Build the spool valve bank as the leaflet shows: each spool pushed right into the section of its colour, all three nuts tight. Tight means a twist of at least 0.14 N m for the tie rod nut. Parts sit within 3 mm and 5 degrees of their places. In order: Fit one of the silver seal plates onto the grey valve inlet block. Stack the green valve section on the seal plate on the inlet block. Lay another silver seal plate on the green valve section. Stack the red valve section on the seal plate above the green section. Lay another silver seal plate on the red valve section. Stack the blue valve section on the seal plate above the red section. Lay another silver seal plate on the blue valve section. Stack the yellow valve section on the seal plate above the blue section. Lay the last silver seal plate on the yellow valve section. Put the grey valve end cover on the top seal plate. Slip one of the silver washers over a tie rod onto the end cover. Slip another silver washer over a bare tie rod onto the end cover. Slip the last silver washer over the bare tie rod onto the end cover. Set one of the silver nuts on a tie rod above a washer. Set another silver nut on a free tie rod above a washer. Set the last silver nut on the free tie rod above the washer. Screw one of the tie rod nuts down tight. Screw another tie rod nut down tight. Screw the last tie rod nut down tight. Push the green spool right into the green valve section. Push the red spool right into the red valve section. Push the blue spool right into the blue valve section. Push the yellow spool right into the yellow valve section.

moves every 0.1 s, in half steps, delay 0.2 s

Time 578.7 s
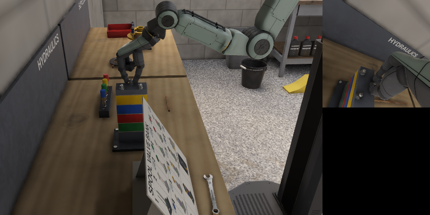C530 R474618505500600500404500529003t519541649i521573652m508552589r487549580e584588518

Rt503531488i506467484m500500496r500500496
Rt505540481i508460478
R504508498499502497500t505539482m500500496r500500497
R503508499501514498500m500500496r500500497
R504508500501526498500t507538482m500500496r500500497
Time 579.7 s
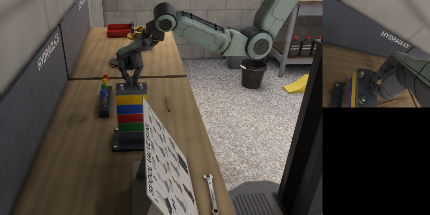C530 R474618505499600499414500551000t514544648i523567650m508553579r487549572e582587515

R506506501499534497500t514538482m500501498r500501498
R506506501502536497500
R506506501502536497500t515538482i507463480r500501499
R504506500500536496500
R504506500500532496500
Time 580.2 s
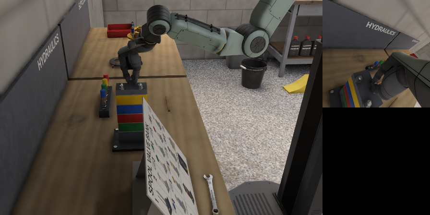C530 R474618505499600500435500576000t515543648i523567650m508554576r487551568e576583510

R504506500499520497500
hold
hold
hold
hold
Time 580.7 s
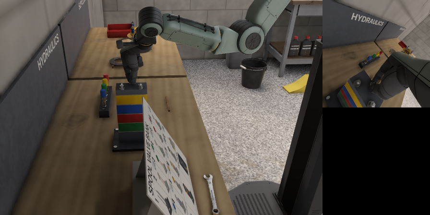C530 R474618505500600500454500589000t521542648i522567650m508554576r487552568e571580508

R498500499500500500500
hold
hold
hold
R500500500
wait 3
Rt505530488i506471487
Rt502511497i502490497
Rt500499500i500501500
hold
hold
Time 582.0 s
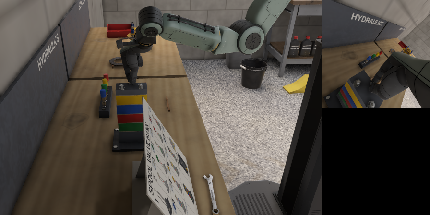C530 R474618505500600500454500589000t521542649i522568651m508554576r487552568e571580508

Rt501500500i500500499
Rt501498499i500502499
Rt500494499i499507499m500499503r500499503
Rt499494500i499508500m500500505r500498507
Rt498497500i499505500m500499509r500497508
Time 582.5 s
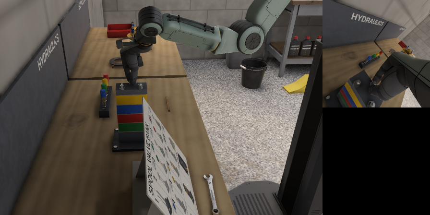C530 R474618505500600500454500589004t522539648i522571650m508554576r487551568e571580508

Rt499501500i500501500r500498507
Rt499502500m499501505r500499505
Ri500499500m499500503
Ri500499500m500500503r500500502
hold
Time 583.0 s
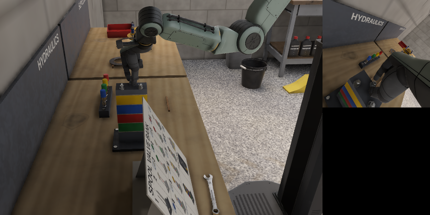C530 R474618505500600500454500589010t520536648i521577650m508553585r487548578e571580508

Rm500500502
hold
hold
R499502502501500498500m500500501
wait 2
R500500500
hold
